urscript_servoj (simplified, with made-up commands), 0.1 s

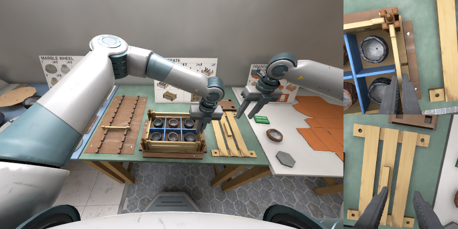R joints 89 66 -85 118 -89 94 -125, 511 -371 139, 0 0 -100, -3 -100 0, 50. L joints 99 -4 -104 101 -84 74 -79, 458 -144 81, 0 0 -100, -3 -100 0, 7. Torso joints 684. Base. Head 0 49. Camera 134 -3 582, 66 0 -75, 0 -100 0
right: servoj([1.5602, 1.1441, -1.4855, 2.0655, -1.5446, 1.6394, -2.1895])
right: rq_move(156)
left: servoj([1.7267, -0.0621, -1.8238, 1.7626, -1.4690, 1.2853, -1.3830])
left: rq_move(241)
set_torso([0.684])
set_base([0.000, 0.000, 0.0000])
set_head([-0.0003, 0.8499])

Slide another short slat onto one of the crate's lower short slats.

left: servoj([1.7266, -0.0625, -1.8237, 1.7611, -1.4674, 1.2864, -1.3845])
left: rq_move(212)
set_base([0.000, 0.000, 0.0002])
